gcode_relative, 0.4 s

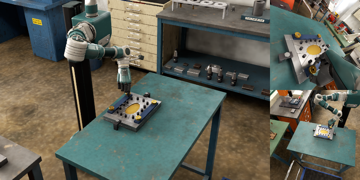R 416 -229 62, -1 0 -100, 55 -84 -1, 19, tips 14 23 124, 15 71 126, 7 43 74, -10 40 66, -22 39 60. Base. Camera 1163 -1477 993, -41 74 -53, 88 48 -3

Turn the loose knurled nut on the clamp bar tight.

G91 G1 X1.2 Y-0.9 Z0.5 A-0.2 B-0.1 C45.8 S18.3
